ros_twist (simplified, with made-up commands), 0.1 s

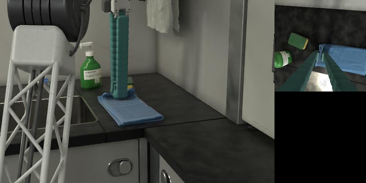R 913 -28 1126, 15 6 -99, -87 -47 -16, 8. Camera -492 -319 1527, 95 16 -28, 16 -99 -2

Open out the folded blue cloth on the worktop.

twist: {linear: {x: 0.000, y: 0.000, z: 0.000}, angular: {x: 0.00, y: 0.00, z: 0.00}}
gripper: {position: 0.014}
